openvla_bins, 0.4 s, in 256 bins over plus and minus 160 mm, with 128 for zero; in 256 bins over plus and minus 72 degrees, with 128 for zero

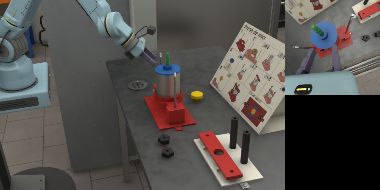R 34 -121 1317, 74 61 28, -6 48 -88, 46. Base. Camera 736, -5 -88 -47

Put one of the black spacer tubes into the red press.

128 128 128 128 128 128 163 128 100 128
